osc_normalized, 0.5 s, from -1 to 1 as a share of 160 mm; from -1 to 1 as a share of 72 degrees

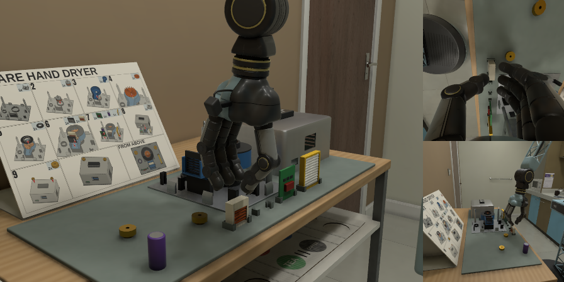R 533 106 97, 12 2 -99, 99 12 12, 17, tips 0 -21 176, 30 19 178, 0 19 178, -30 19 178. Camera 14 625 339, 73 -64 -24, -66 -75 -1

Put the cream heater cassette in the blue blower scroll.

[-0.011, 0.011, -0.180, -0.005, -0.005, 0.015, 0.64, 0.000, -0.010, 0.000, 0.000, 0.013, 0.000, 0.000, 0.011, 0.000, 0.000, 0.011, 0.000]
